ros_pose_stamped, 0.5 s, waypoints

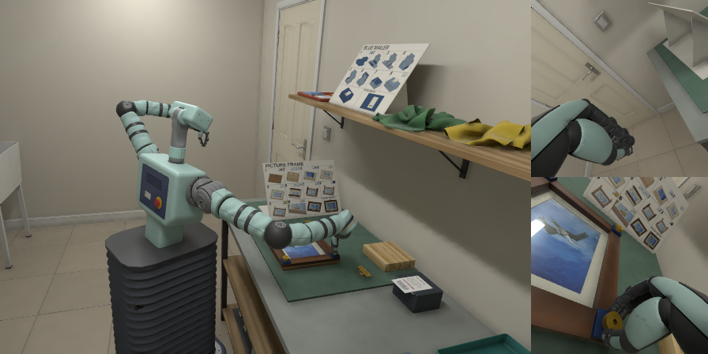R 467 -528 897, -1 0 -100, 77 64 -1, 19, tips 12 24 104, 20 55 105, 5 56 105. L 410 361 1156, 1 0 -100, -100 3 -1, 0, tips 12 -36 104, 20 -41 105, 6 -43 105. Base. Camera -618 -1248 1635, 65 69 -33, 74 -67 5
right_pose: {position: {x: 0.4667, y: -0.5276, z: 0.8971}, orientation: {x: -0.424, y: -0.906, z: 0.003, w: 0.003}}
right_gripper: {position: 0.0194}
right_thumb: {thumb_x: 0.0119, thumb_y: 0.0237, thumb_z: 0.1042}
right_index: {index_x: 0.0200, index_y: 0.0553, index_z: 0.1052}
right_middle: {middle_x: 0.0052, middle_y: 0.0562, middle_z: 0.1046}
left_pose: {position: {x: 0.4101, y: 0.3608, z: 1.1557}, orientation: {x: -0.696, y: 0.718, z: -0.003, w: 0.002}}
left_gripper: {position: 0.0000}
left_thumb: {thumb_x: 0.0117, thumb_y: -0.0359, thumb_z: 0.1039}
left_index: {index_x: 0.0199, index_y: -0.0415, index_z: 0.1054}
left_middle: {middle_x: 0.0055, middle_y: -0.0434, middle_z: 0.1048}
base: {forward: 0.0000, left: 0.0000, turn_left: 0.000}

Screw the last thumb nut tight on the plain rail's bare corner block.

right_pose: {position: {x: 0.4666, y: -0.5263, z: 0.8965}, orientation: {x: -0.807, y: -0.591, z: 0.002, w: 0.005}}
right_gripper: {position: 0.0046}
right_thumb: {thumb_x: 0.0136, thumb_y: 0.0322, thumb_z: 0.1023}
right_index: {index_x: 0.0190, index_y: 0.0523, index_z: 0.1037}
right_middle: {middle_x: 0.0051, middle_y: 0.0532, middle_z: 0.1037}
left_pose: {position: {x: 0.4104, y: 0.3616, z: 1.1554}, orientation: {x: -0.696, y: 0.718, z: -0.003, w: 0.002}}
left_thumb: {thumb_x: 0.0121, thumb_y: -0.0386, thumb_z: 0.1029}
left_index: {index_x: 0.0194, index_y: -0.0398, index_z: 0.1051}
left_middle: {middle_x: 0.0056, middle_y: -0.0414, middle_z: 0.1042}
base: {forward: 0.0000, left: -0.0002, turn_left: 0.000}
